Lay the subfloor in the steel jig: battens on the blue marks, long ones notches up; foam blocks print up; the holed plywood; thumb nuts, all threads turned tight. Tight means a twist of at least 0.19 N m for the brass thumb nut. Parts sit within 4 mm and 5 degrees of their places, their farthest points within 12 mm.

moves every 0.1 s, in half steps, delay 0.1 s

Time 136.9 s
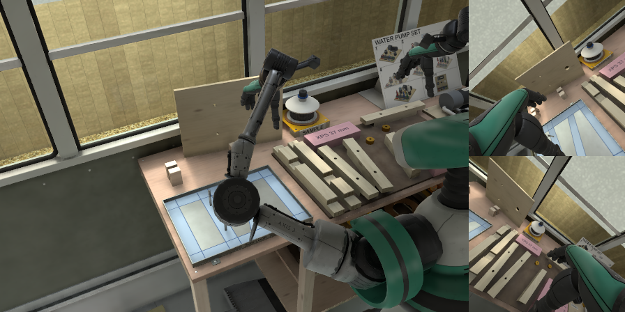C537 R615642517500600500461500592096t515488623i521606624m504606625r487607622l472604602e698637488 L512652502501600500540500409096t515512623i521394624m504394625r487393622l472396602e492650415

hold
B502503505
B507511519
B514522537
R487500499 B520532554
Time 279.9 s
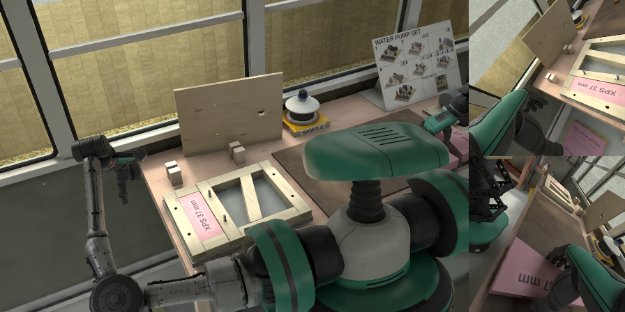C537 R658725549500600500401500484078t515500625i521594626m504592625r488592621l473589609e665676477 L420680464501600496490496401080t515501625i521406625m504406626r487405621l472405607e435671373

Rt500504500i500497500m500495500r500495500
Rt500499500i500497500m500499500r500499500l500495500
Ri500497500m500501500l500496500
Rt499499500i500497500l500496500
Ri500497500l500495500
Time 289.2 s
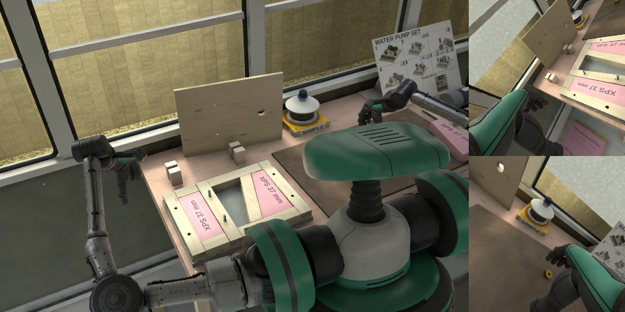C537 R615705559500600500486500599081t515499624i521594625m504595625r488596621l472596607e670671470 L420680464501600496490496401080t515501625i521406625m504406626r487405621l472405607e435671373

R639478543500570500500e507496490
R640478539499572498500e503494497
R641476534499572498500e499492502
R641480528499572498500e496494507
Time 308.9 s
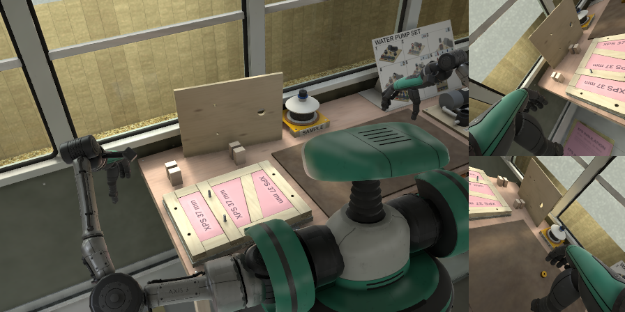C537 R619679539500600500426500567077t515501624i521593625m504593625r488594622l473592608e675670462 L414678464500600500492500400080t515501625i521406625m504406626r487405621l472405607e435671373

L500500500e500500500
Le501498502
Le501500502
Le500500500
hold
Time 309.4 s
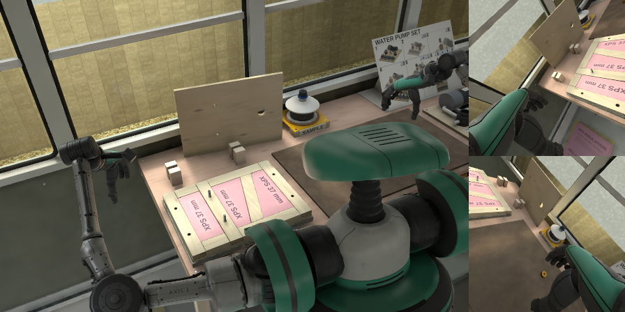C537 R619679539500600500426500567077t515501624i521593625m504593625r488594622l473592608e675671462 L414679465500600500492500400080t515501625i521406625m504406626r487405621l472405607e435672373

hold
L516502512499504504500r500501500l499500500
L534506530501510510500t500495501i500503501m500501500l499500500
L560510556503518518500t500499500i500502500l500499500
L577514573505524524500t500495500i500503500
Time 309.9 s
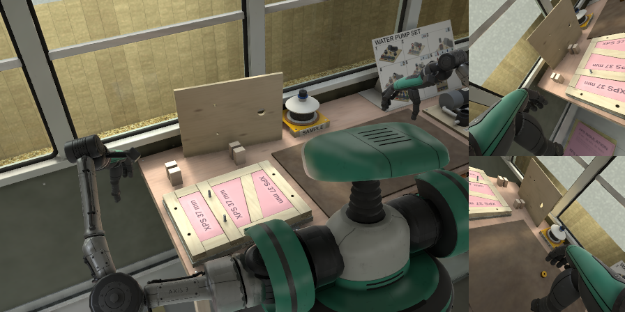C537 R619679539500600500426500567077t515501624i521593625m504593625r488594622l473592608e675671462 L419680470494600501486500401076t515498625i521408626m504406626r487406621l472407608e435672376

L594518587506528529500t500488500i500506500m500503499
L600520594509530531500t500501500i500499500m500501500
L603520595513532530500
L602520593513532530500e499502569
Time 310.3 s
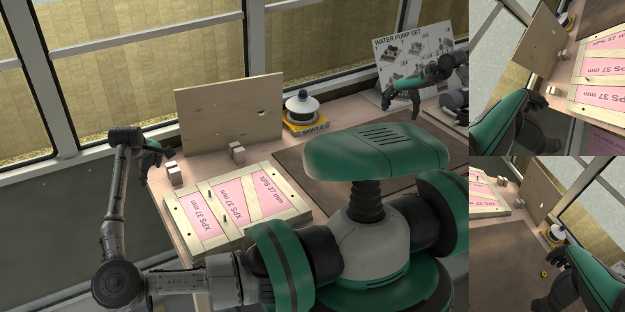C537 R619679539500600500426500567077t515501624i521593625m504593625r488594622l473592608e675671462 L435683487477597508468500405070t515494625i521410626m504408625r487406621l472405607e433673388

L602518593515532531500t500503499
L602518593517532530500
L602522593519534528500
L600522594520534525500
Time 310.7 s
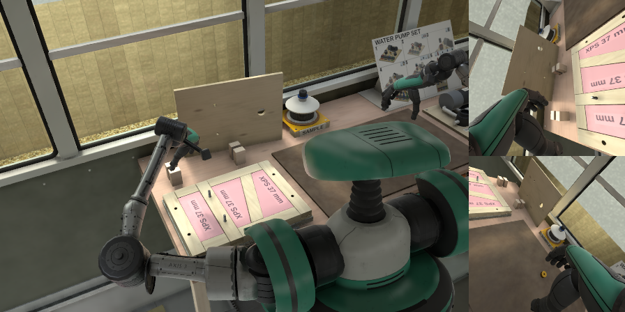C537 R619679539500600500426500567077t515501624i521593625m504593625r488594622l473592608e675670462 L458687509459587526445500416076t515499624i521407626m504407626r487406621l472405607e435674404

L598520594522532525500
L598522593524532524500e527512578
L598522593525532522500e530512575
L598522593525532522500
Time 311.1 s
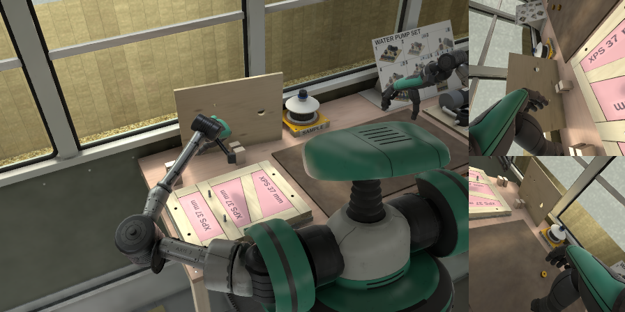C537 R619679539500600500426500567077t515501624i521593625m504593625r488594622l473592608e675670462 L477691529454574548428500431076t515499624i521407626m504407626r487406621l472405607e440677421

L596522593526532519500
L594522594528532519500
L594522594530532516500
L594522594530532516500
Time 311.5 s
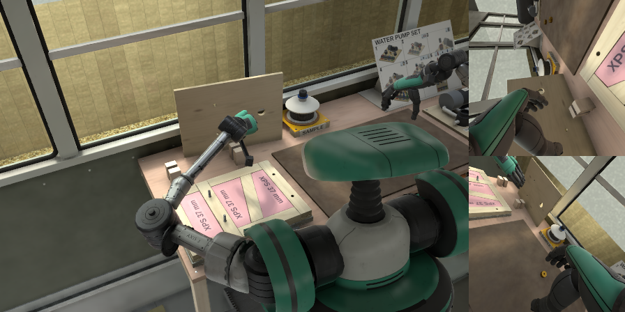C537 R619679539500600500426500567077t515501624i521593625m504593625r488594622l473592608e675671462 L497695548458557570415501448076t515499624i521407626m504407626r487406621l472405607e449682436

L592524594531532514500e561520561
L590524595531532514500
L586524590531532512500
L580524583529530508500
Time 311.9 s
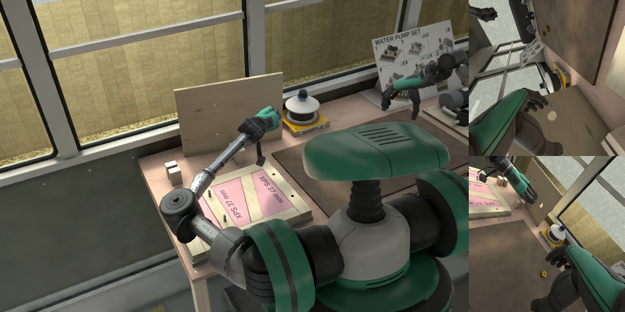C537 R619679539500600500426500567077t515501624i521593625m504593625r488594622l473592608e675670462 L516699568471538588405500468076t515499624i521407626m504407626r487406621l472405607e463685448

L561518566523522506500
L539510547516514504500
L515504525509508502500
hold
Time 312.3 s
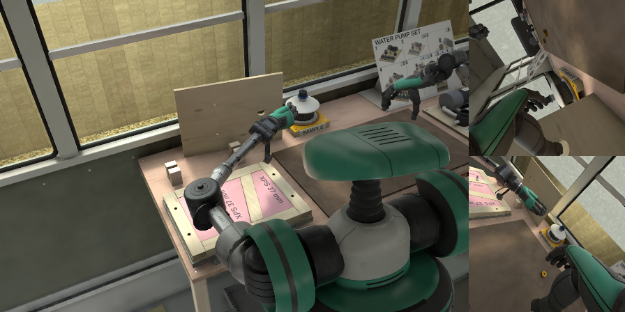C537 R619679539500600500426500567077t515501624i521593625m504593625r488594622l473592608e675670462 L526701578481526595402500480076t515499624i521407626m504407626r487406621l472405607e473683455

L496500501502500499500
hold
hold
hold
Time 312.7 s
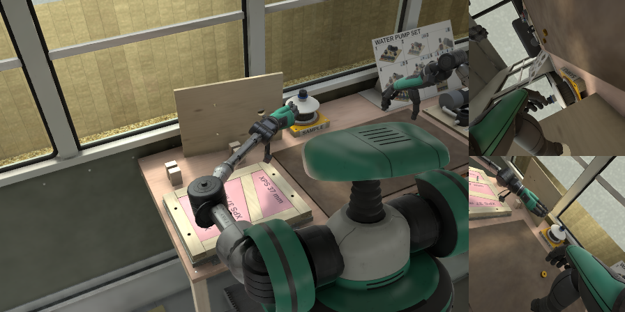C537 R619679539500600500426500567077t515501624i521593625m504593625r488594622l473592608e675670462 L526701579481525595402501480076t515499624i521407626m504407626r487406621l472405607e473684455

hold
L498498499e501520498
Le505536496
Le510546497
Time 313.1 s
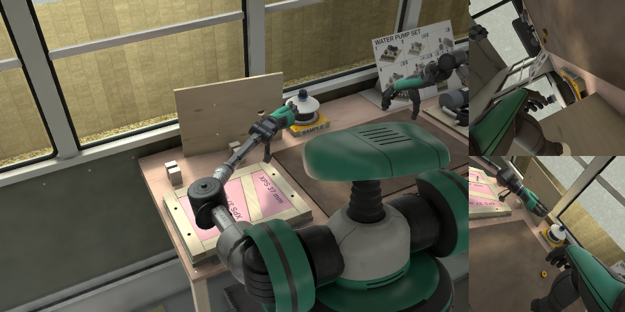C537 R619679539500600500426500567077t515501624i521593625m504593625r488594622l473592608e675670462 L526701578481526595402501480076t515499624i521407626m504407626r487406621l472405607e473687454

Le514544498
L500498500e516544497
Le512528499
hold
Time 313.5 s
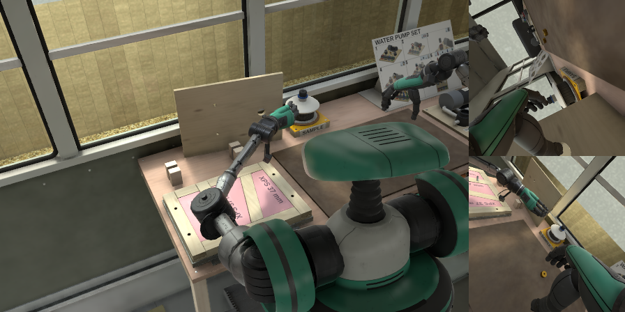C537 R619679539500600500426500567077t515501624i521593625m504593625r488594622l473592608e675671462 L526701578481526595402501480076t515499624i521407626m504407626r487406621l472405607e476695454

hold
hold
L498502509
L498502521502502499500
L495500533
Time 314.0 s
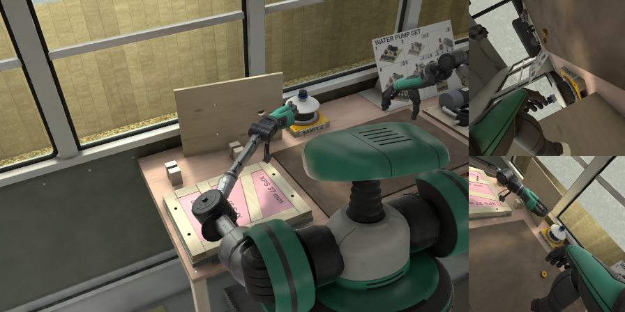C537 R619679539500600500426500567077t515501624i521593625m504593625r488594622l473592608e675671462 L525702580481526595402501480076t515499624i521407626m504407626r487406621l472405607e477694455

L494498535
L494500535502500499500
L492498531
L493498525
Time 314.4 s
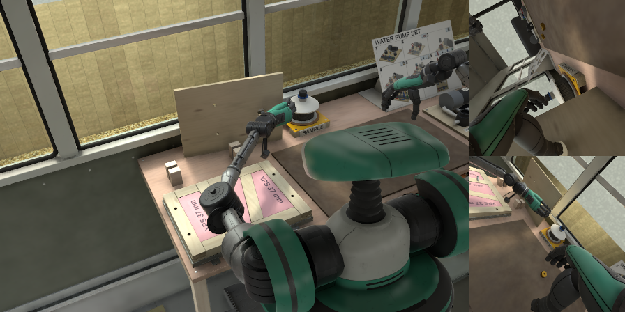C537 R619679539500600500426500567077t515501624i521593625m504593625r488594622l473592608e675671462 L524702587482524595402501481076t515499624i521407626m504407626r487406621l472405607e484691458

L495498518
L497500511
hold
hold
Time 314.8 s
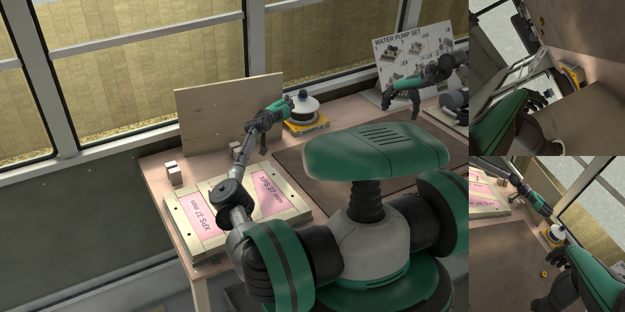C537 R619679539500600500426500567077t515501624i521593625m504593625r488594622l473592608e675671462 L523702590482524595402501481076t515499624i521407626m504407626r487406621l472405607e488691460

Lt500496500i500502500m500502500r500503500
Lt500494500i500504500m500505500r500505500l500502501
Lt500494500r500505500
Lt500494500i500504500m500505500r500505500l500503501
